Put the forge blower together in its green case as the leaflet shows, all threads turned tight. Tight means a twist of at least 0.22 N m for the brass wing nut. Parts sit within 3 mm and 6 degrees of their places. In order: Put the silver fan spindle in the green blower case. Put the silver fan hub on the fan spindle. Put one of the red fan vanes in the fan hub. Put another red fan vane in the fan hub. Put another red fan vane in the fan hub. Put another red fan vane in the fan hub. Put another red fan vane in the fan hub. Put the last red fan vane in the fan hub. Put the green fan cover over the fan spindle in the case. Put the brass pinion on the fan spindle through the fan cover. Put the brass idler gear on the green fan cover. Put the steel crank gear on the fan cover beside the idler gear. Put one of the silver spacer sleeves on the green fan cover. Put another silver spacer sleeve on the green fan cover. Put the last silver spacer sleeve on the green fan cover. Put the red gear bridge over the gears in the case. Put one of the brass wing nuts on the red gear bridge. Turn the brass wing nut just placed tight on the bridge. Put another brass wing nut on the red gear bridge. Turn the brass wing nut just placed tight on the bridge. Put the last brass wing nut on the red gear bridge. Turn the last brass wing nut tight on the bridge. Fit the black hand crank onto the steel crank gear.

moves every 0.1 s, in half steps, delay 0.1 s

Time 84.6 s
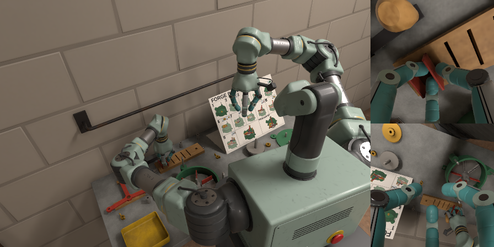C536 R546618435500600500406500467031t500476647i520512647m480512647e610582451 L458707465496600506585500552010t500513647i511493647m488493647e442641393

Lt500500499i499501499m505503499
Lt500501499m506504499
Lt500493497i492505496m507505496
Lt500487494i486509492m512508491
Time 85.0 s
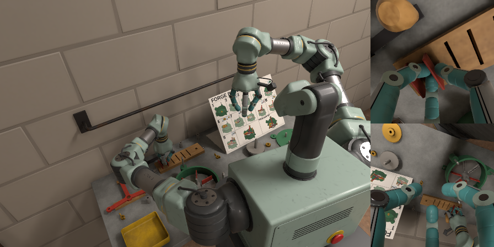C536 R546618435500600500406500467031t500476647i520512647m480512647e610582451 L458707465496600506585500552005t500513647i509494647m493495647e442641393

Lt500483492i481511488m516511487
L502496499i483510489
L502490499m516510488
L502484499
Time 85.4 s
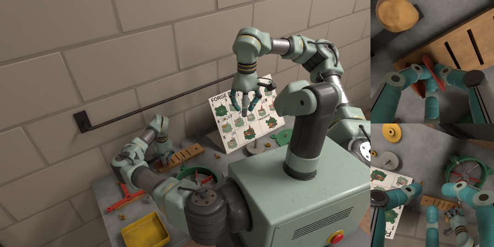C536 R546619435500600500406500467031t500476647i520512647m480512647e610582451 L458707465496600506585500552000t500510647i506496646m494496646e442641393

L501476497
L501472497
L501468497
L499468498
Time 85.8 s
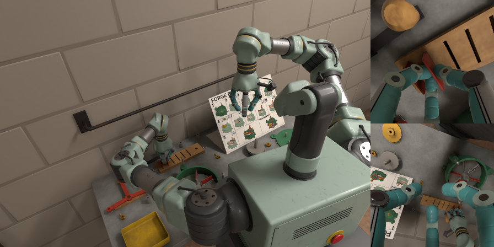C536 R546618435500600500406500467031t500476647i520512647m480512647e610582451 L458704465496600506585500552000t500510647i506495646m495495646e442639393

hold
L501486497
hold
hold
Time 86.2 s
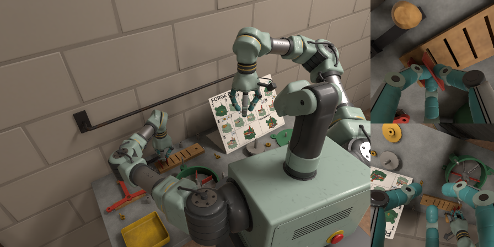C536 R546618435500600500406500467031t500476647i520512647m480512647e610582451 L458701465496600506585500552000t500510647i506495646m495495646e441637393

hold
L507480489
L516460478
L530434457
L547416437
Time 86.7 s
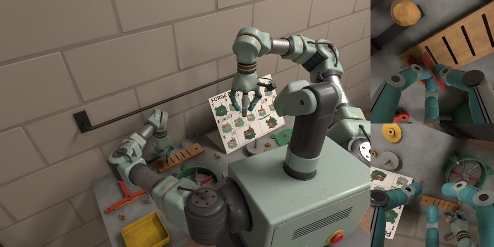C536 R546619435500600500406500467031t500476647i520512647m480512647e610582451 L459699464496600506585500552000t500510647i506495646m495495646e440636393

L560404416
L569400405
L567410406498494501500e478462476
L561424414497484499500
